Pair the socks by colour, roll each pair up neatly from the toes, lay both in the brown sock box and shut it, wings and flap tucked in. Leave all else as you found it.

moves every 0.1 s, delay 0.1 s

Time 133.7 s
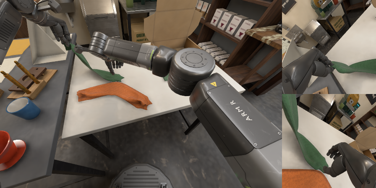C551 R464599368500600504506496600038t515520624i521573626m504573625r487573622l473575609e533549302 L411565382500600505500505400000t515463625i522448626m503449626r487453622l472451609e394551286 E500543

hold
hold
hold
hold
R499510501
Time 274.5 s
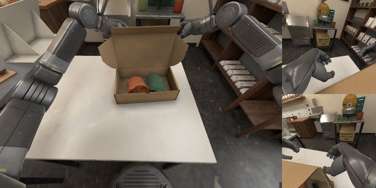C551 R539561381429570502501498600033t516521625i521569625m504570626r488571622l472573609e608553289 L491561381571571501500502400031t515476624i521430626m504430625r487430622l473427609e418567299 E500543

L499498499
hold
R499499499
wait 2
R507498502499499500500t500498500i500503500m500503500r500502500l500502500 L480498498500498500500t500502500i500498500m500498500r500498500l500498500
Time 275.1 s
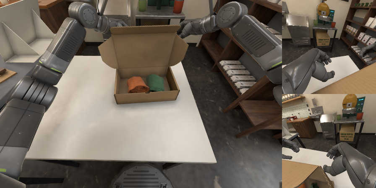C551 R539561381429570502501498600031t515523624i521569625m504570626r488571622l472573609e608553289 L491561381571571501500502400031t515476624i521430626m504430625r487430622l473427609e418567299 E500543

R515498505t500496500i500505500m500505500r500504500l500504500 L461497498499496500500t500504500i500496500m500496500r500496500l500496500
R519498506499500500500 L449497498499495500500t500504500r500496500
R518498505499502500500m500502500e501496499 L452498497499495499500t500502500i500498499m500498500r500498500l500499500e473500487
R522498503500505500500t500494500i500506500m500505500r500506500l500506500 L452499495499491499500t500506500i500494500m500494500r500494500l500495500
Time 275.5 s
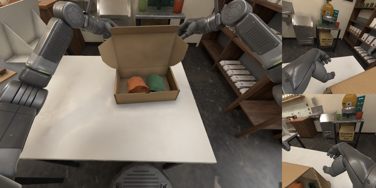C551 R546561384429570501501500600040t515520624i521574625m504574626r488575622l472577609e608552289 L474560381571571505506501400039t515480624i521426626m504426625r487426622l473424609e408568294 E500543

R525499501500508501500 L453499491500487499500
R528501498500512502500 L454500486500482498500
R529501496500517502500 L456502483500478498500l500498500
R527502492501521502500 L460502482501476497500
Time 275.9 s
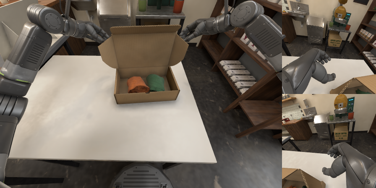C551 R557561384429569513517500599050t515515624i521579625m504579626r488580622l472582609e615552283 L455561377569569522530500405049t515485624i521421626m504421625r487421622l473419609e395570285 E500543

R523502489501523503500 L467503482502475497500
R517503487502524504500 L477504482502474498500
R510504484502526504500 L486504483502473498500
R504505482502527503500 L494503484502473498500
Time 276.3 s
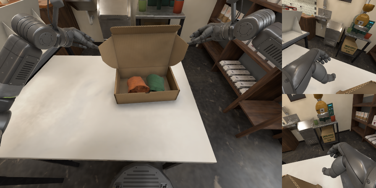C551 R565563381434565538549499587050t515514624i521579625m504579626r488580622l472582609e623552274 L445562371558566548562501422050t515485624i521421626m504421625r487420622l473418609e388574277 E500543

R501504481503528503500 L499504485502473498500e508504506
R499503480504528503500 L502504485502473498500
R498503480504529504500 L502504485503473498500
R498504480503529504500e489502514 L502504486503474498500
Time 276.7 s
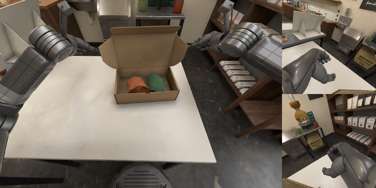C551 R566565374452560564579498561050t515514624i521579625m504579626r488580622l472582609e624555274 L443564366538562569587501451050t515485624i521421626m504421625r487420622l473418609e392576281 E500543

R497503482503528503500e485500519 L503503487502474498500
R495502484502523502500 L505502488502478498500
R493502486502518502500 L508501490501484499500
R490501490501510501500 L511501492500491500500e513493512
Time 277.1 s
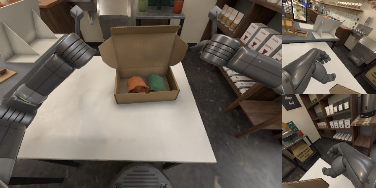C551 R565566367475555579595500530050t515514624i521579625m504579626r488580622l472582609e618555280 L445565361515559580598500481050t515485624i521421626m504421625r487420622l473418609e402578287 E500543

R488500493 L514500494e505484509
R488499493 L514498493500500500500e495470506
R489499492 L512499491t500501500e489460504
R490499492 L510500490e489462502
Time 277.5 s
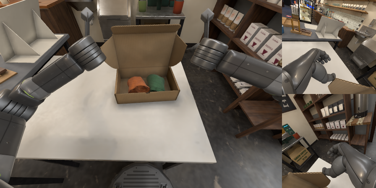C551 R561566365476555580596500529050t515515624i521579625m504579626r488580622l472582609e615555283 L449565359514558580598500482049t515484624i521421626m504421625r487420622l473418609e400567290 E500543

R490499493 L510500490t500502500e496470503
R490499493 L512499491e501474504
R489500493t500499500 L512500491t500503500e503475504
R489499494 L513499493e506477505
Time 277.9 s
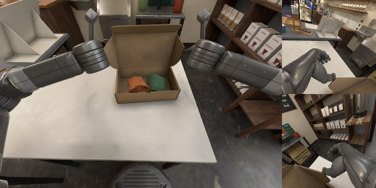C551 R557566362476556580596500529049t515515624i521579625m504579626r488580622l472582609e613555285 L454566355514558580598500482049t515484624i521421626m504421625r487420622l473418609e400555291 E500543

R489499495 L513499494e507479505
R488499496 L514499495t500503500e510481506
R489499496t500498500 L513499495500499500500e511484506
R493499497 L509499497e509491505
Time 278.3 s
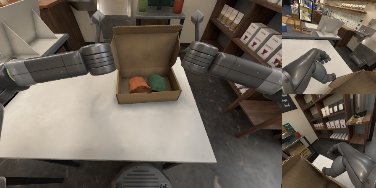C551 R552566361476556579596500529049t515515624i521579625m504579626r488580622l472582609e610555287 L459566354514559580598500482049t515485624i521421626m504421625r487420622l473418609e403548293 E500543

Lt500503500
R499499499t500497500 L500499499
Lt501503500
hold
